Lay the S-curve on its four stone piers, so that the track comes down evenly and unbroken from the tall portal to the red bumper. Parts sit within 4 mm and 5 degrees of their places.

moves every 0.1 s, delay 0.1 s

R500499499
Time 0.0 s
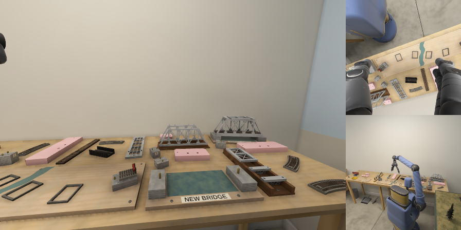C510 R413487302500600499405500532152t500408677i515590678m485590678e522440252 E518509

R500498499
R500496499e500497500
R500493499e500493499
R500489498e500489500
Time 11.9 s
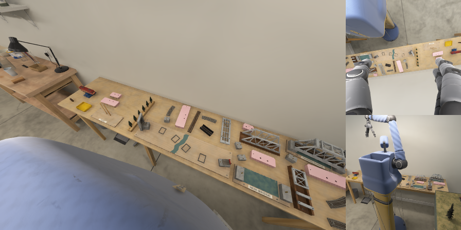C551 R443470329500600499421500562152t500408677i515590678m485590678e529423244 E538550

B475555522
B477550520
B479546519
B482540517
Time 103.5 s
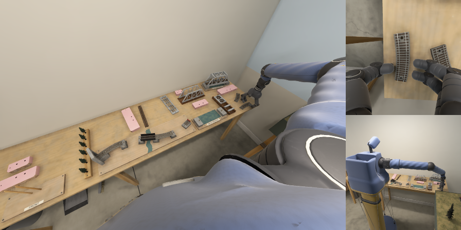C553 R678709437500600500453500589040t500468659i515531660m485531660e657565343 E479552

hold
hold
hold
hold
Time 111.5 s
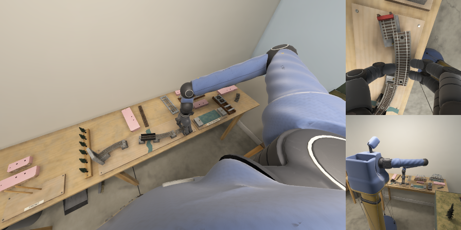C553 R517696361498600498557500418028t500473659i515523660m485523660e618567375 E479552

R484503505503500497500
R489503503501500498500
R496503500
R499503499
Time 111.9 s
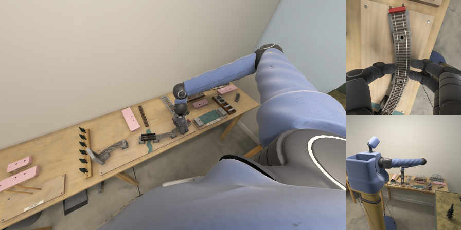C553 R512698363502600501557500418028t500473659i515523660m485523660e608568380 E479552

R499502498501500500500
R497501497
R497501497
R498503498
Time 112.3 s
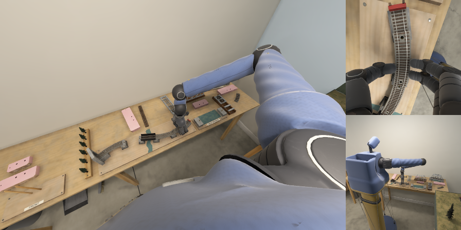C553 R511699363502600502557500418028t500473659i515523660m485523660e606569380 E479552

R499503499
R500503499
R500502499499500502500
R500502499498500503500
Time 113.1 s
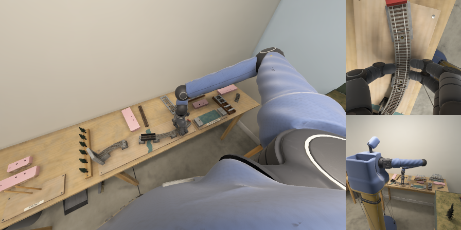C553 R511702363497600498557500418028t500473659i515523660m485523660e611571378 E479552

hold
Rt500508497i500495499m500493497
Rt500503499i500498500m500497499
R500499498t500499500i500501500m500501500
R500498498t500497500i500502500m500502500
R500494499t500496500i500504500m500504500
R500488499t500494500i500507500m500507500e505492499
R502479500500502500500t500497500e508486498
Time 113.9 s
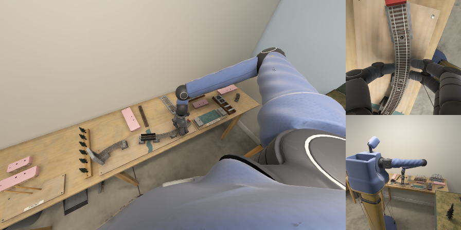C553 R511702363497600498557500418032t500470659i515524660m485524660e612571378 E479552

R507473504500504501500e518483493
R521474512502508502500
R535477520505513503500t500501500
R543483524507516506500
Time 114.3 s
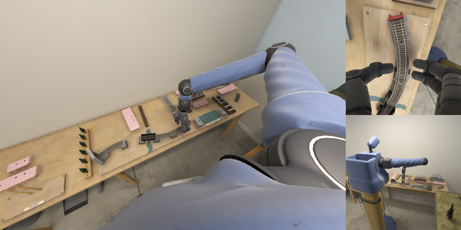C553 R516692366495600500552502414040t500467659i515530660m485530660e620564374 E479552

R544487525509517507500e565493454
R544490524511518508500e562491450
R542492524513519509500e559494445
R540495523514520511500e560500438
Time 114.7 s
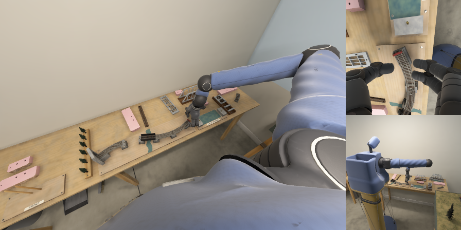C553 R534686377487598514528517405040t500468659i515530660m485530660e645560356 E479552

R541496523514521512500
R543496523514521512500
R543496524514521512500
R543497525512522512500
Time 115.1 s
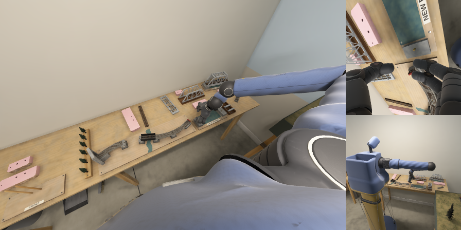C553 R552685388480590538494537407040t500468659i515530660m485530660e667561331 E479552

R543497526509523513500
R543497527506523513500
R544498528503523512500
R545499528500523512500
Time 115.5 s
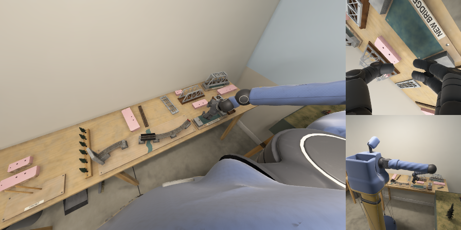C553 R570684401481581555458544421040t500468659i515530660m485530660e677559313 E479552

R544498527499523513500
R543498527499523513500
R544498527499523513500
R544499527498523513500
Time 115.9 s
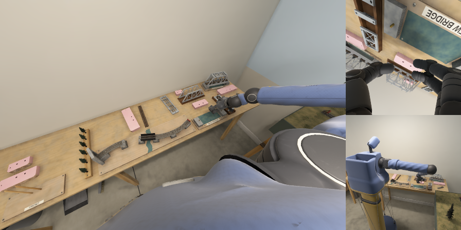C553 R590684413486579560426532441040t500468659i515530660m485530660e680557306 E479552

R544499527497523512500
R543499528494523511500
R543499528491522511500
R542499528488521510500
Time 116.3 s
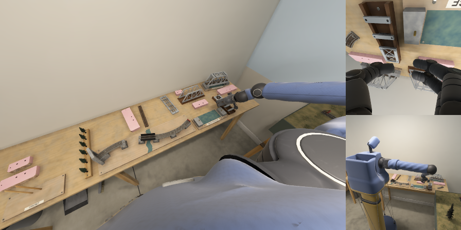C553 R609685425492580559406514469040t500468659i515530660m485530660e681556305 E479552

R542499527485521508500
R541500527482520506500
R541501528481520505500e479503544
R540502528481520504500e473501551
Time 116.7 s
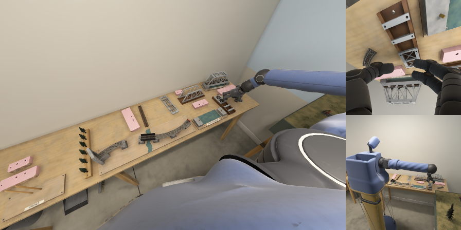C553 R628686437497590543400497498040t500468659i515530660m485530660e677558313 E479552

R541502529481520503500
R540504527482518502500
R536505524485515501500
R533507521487513500500
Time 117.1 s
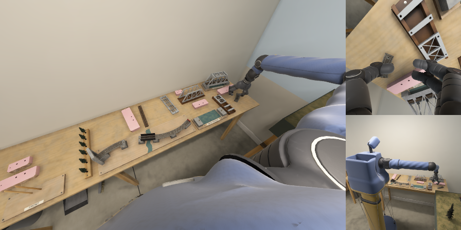C553 R646688449499598518404494528040t500468659i515530660m485530660e665558333 E479552

R529509519490512500500
R526513517493510499500
R524515515494508498500
R516516510496506498500
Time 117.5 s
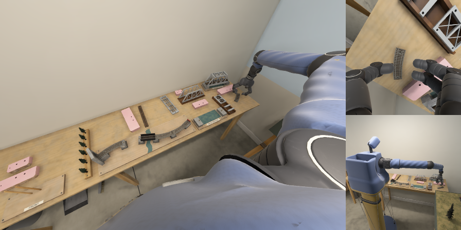C553 R660693457499600503411497546040t500468659i515530660m485530660e649563351 E479552

R507516505499504499500
R503510500
R500502497
hold
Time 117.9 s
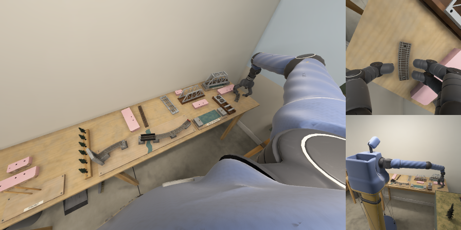C553 R665700460499600500414499552040t500468659i515530660m485530660e638570359 E479552

R498497498500500499500
hold
hold
R499507497
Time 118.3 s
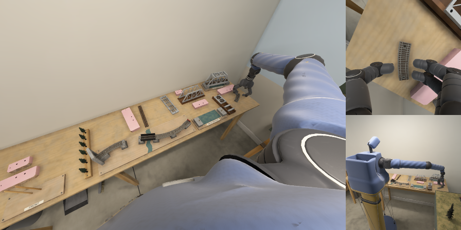C553 R665699460500600500414500552040t500468659i515530660m485530660e638570360 E479552

R499515496e482516511
R499523497e477522512
R499525497
R497520497
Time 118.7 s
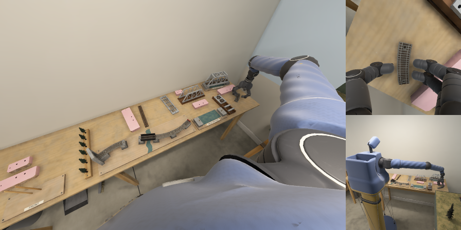C553 R665706460500600500414500552040t500468659i515530660m485530660e635573362 E479552

R499511497
R499503497
hold
hold
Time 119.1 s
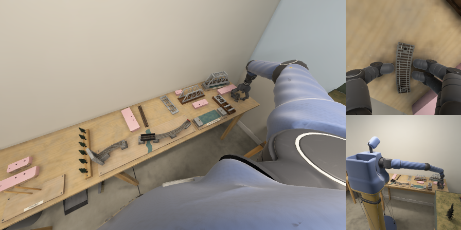C553 R665712460500600500414500552040t500468659i515530660m485530660e632578363 E479552

hold
hold
hold
R498497496
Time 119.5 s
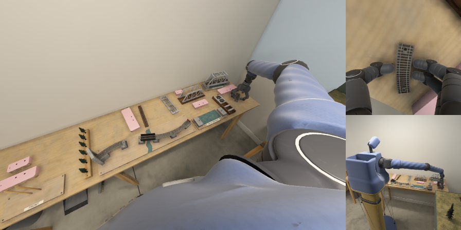C553 R665712460500600500414500552040t500468659i515530660m485530660e632578363 E479552

R498497495
hold
hold
hold
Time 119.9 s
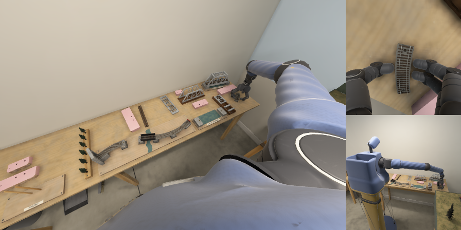C553 R664712460500600500414500551040t500468659i515530660m485530660e633578362 E479552

Rt500506500i500495500m500495500
hold
Ri500495500m500495500
Rt500498500i500498500m500495500
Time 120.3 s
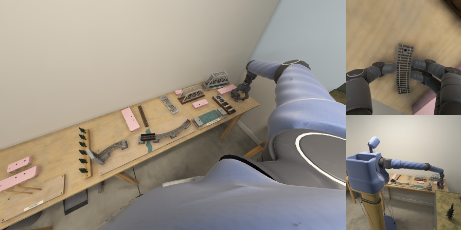C553 R664712460500600500414500552032t500473659i515527661m485527660e633578362 E479552

Rt500500498i500498499m500498499
Rt500502498i500498499
Rt500504498i500497499m500498499
hold
Ri500497499
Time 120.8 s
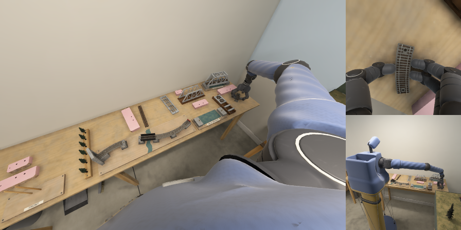C553 R664712460500600500414500552030t500472658i515525660m485525660e633578363 E479552

R499497497i500497499
R499496497
R499494496t500503499i500497499
R499493496
R499491497t500504499i500496499m500497499
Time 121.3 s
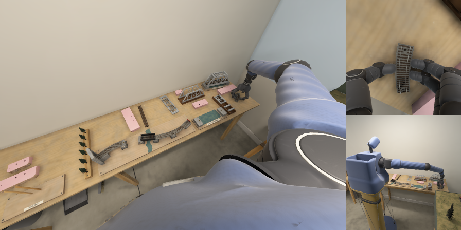C553 R664711460500600500414500552029t500473658i515524660m485524660e634577362 E479552

R497482497500499500500t500505499
R494469495501497500500t500505498i500495498m500496498
R488461491502495500500t500506497i500494498m500495498
R480459486504493500500t500507497
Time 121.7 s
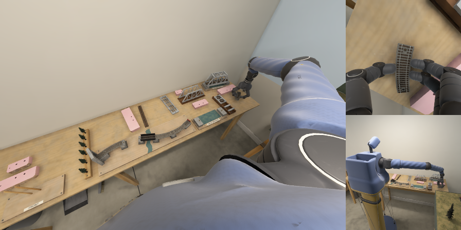C553 R663704459500600501413500550029t500473659i515524660m485524660e639571359 E479552

R472460484505492500500
R467465482507492500500
R461471481509491500500t500508496i500492497m500494498
R456475478510490500500
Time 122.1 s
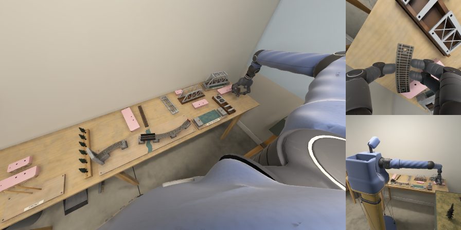C553 R653688454501600509408498540029t500473659i515524660m485524660e656560344 E479552

R451477475512488500500t500509496m500493498
R447480473514487500500
R445483471515486500500
R445486471515485500500
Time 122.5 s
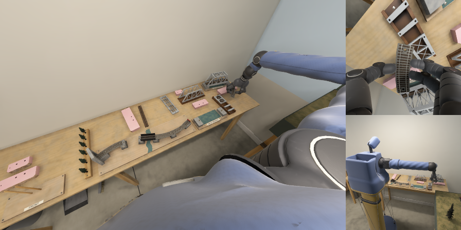C553 R633679445500596526403494523028t500473659i515524660m485524661e670557326 E479552

R445488472515485499500
R444490472515485499500
R444493472514484499500
R444494472513484498500
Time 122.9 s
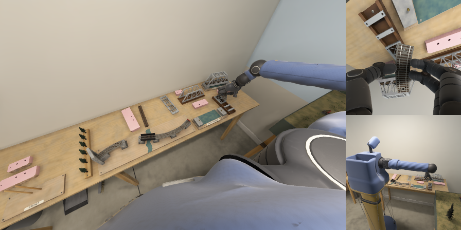C553 R609674435495589546400494500028t500473659i515524660m485524661e677557314 E479552

R443494471511484498500
R443495472509483497500
R442496472507483497500
R442497472505483496500
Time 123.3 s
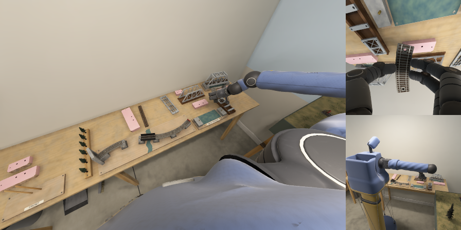C553 R585671423486581557403500476028t500473659i515524660m485524661e678557311 E479552

R443497473503482495500e491503519
R443497473502482495500e488501523
R440496472502482495500
R441498472501482495500
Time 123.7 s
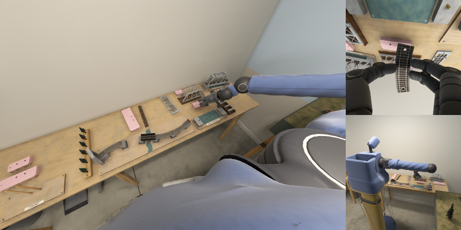C553 R561671412477579557412509452028t500473659i515524660m485524661e674559319 E479552

R443499472501482496500
R443499473501482496500
R443499473501482496500
R443499473500482495500e471503538
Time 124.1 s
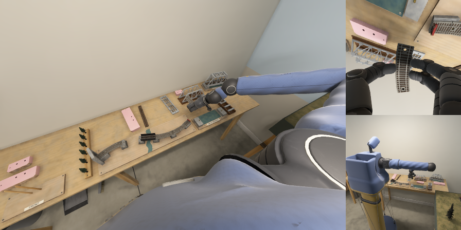C553 R536670401468580551429516431028t500473659i515524660m485524661e665561333 E479552

R443499473499483495500
R443499474497483494500
R444500475495483492500e449497550
R446500476494484491500
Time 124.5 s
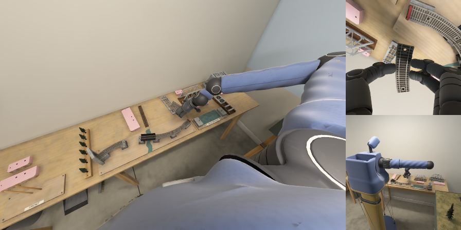C553 R512671389462583541450519415028t500473659i515524660m485524661e649563352 E479552

R448500477493485491500
R451500477493486490500
R452500478494487490500e429490540
R452501478494487490500e427488536
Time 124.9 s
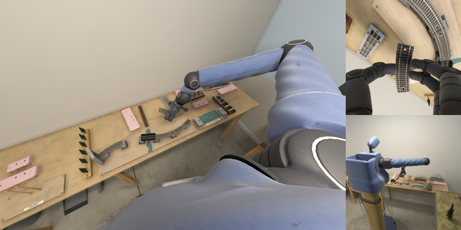C553 R490672379466591525473516405028t500473659i515524660m485524661e623560373 E479552

R452502479494488490500
R452503478494488490500
R452504478495488490500
R452504478495489490500m500493496e422495516
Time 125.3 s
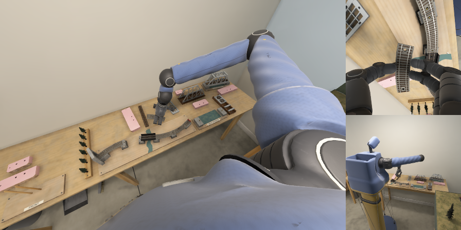C553 R470673370476596511493510401028t500473659i515524660m485524661e590557387 E479552

R451505477496489490500e421496512
R449508477497489491500e422500507
R448512476497490492500e422507501
R450514477498491494500e430509497
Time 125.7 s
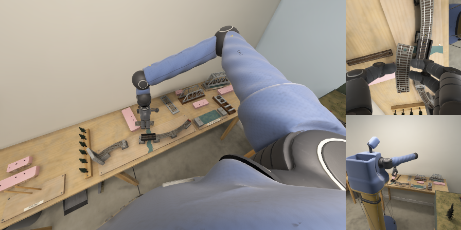C553 R450676361489599502511503401028t500473659i515524660m485524660e556555392 E479552

R455521478499492496500e440515494
R469523484500493498500
R483520491
R495514496501498500500
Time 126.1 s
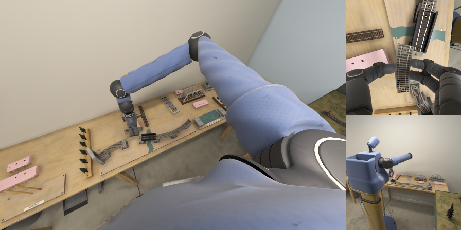C553 R432686352496600498523499403028t500473659i515524660m485524660e530561390 E479552

R499505499
hold
hold
hold
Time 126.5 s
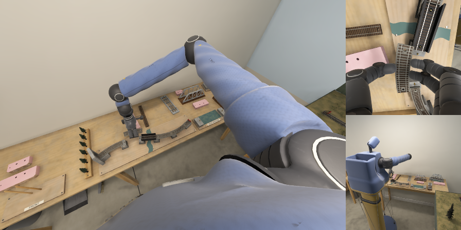C553 R430689352496600499525500403028t500473659i515524660m485524660e527563390 E479552

hold
hold
R501500500
hold
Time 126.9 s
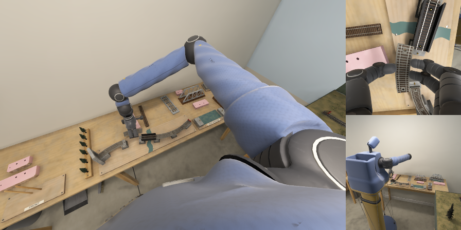C553 R430689352496600499525500403028t500473659i515524660m485524660e527563390 E479552

hold
hold
R498499493500500501500
R497500487499500502500
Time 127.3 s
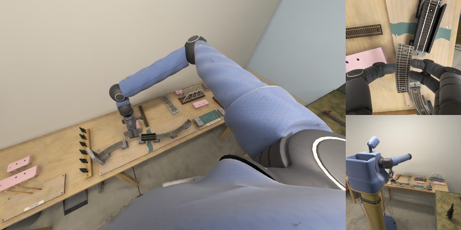C553 R431690352496600499525500403028t500473659i515524660m485524660e527563390 E479552

R495501481499499503500
R494501477498499504500
R495501478498499504500
R496502483499500503500
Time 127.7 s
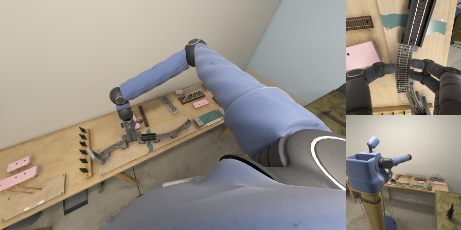C553 R429690344491600497526499404028t500473659i515524660m485524660e528566390 E479552

R497506490
R498511495
R499511498
R500507499e502504500
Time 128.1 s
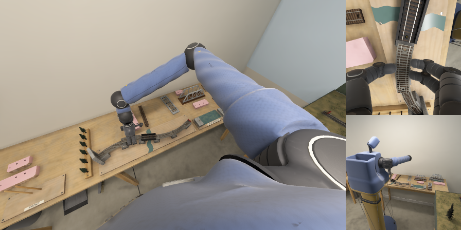C553 R428694341489599496526499403028t500473659i515524660m485524660e528570389 E479552

R501503500e503499501
R502501500e504499501
R502501499e506503501
R501503499500500501500e505505500
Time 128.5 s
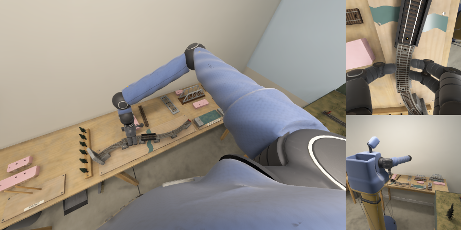C553 R428696341489599496526499403028t500473659i515524660m485524660e528571389 E479552

R499504499500500500500e502504500
R499503499500500499500
R499502498501500497500
R499502498501500496500
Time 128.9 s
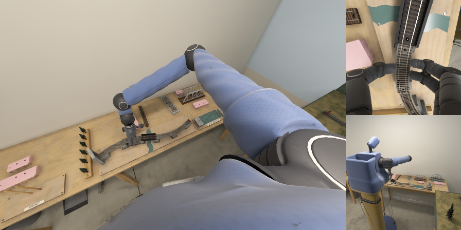C553 R428698341490599496526499403028t500473659i515524660m485524660e528572389 E479552

R498502498501500496500
R499502499502500497500
hold
R499500499500500499500
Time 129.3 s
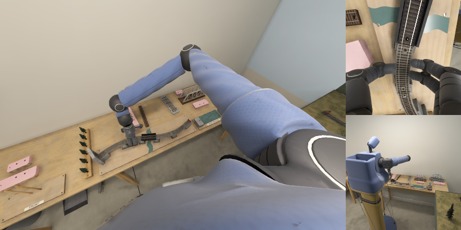C553 R428699341495600498526499404028t500473659i515524660m485524660e523572388 E479552

hold
hold
R499499498t500507497i500494497m500495498
Rt500502499i500498499m500498499
Rt500499500i500501500m500501500
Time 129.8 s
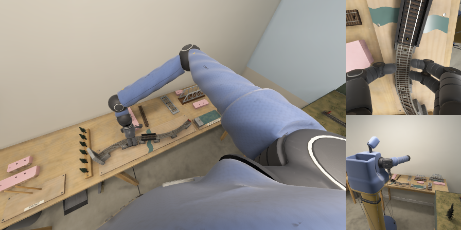C553 R428699341495600498526499403028t500473659i515524660m485524660e521571388 E479552

R500498499t500498500i500502500m500502500
R500493499t500496500i500504500m500504500
R500487499t500493500i500508500m500508500
R499479499t500493500i500508500m500509500
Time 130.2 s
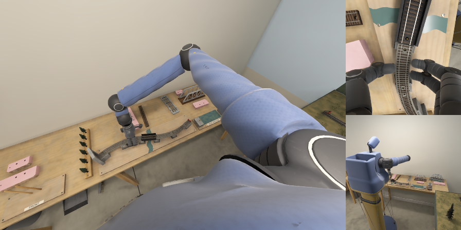C553 R428697341495600497526499404034t500470659i515527660m485526660e522571388 E479552

R500473498
R506472494500500501500
R512473490501500503500
R519470486503500511500
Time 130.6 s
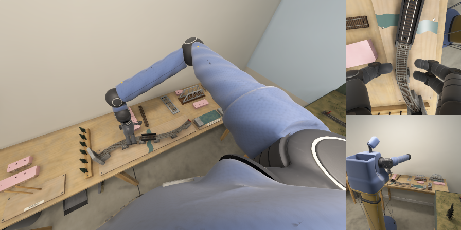C553 R430687340494600498526500403047t500464659i515534660m485534660e524565389 E479552

R523466483504500518500e565493510
R525466482504500522500e575499506
R522469484504500521500
R516476487503500516500
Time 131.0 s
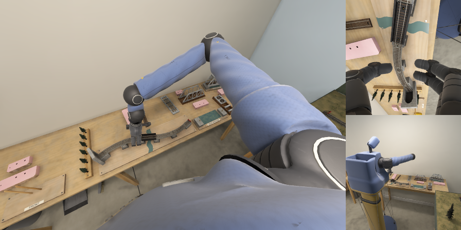C553 R439673334468595504524512404047t500464659i515534660m485534660e546561392 E479552

R510482490502500510500
R503491494
hold
hold
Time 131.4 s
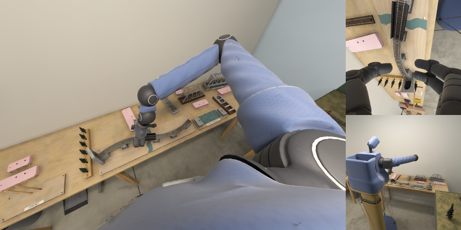C553 R442666331457590507522518404047t500464659i515534660m485534660e561563392 E479552

hold
R501499498
hold
hold
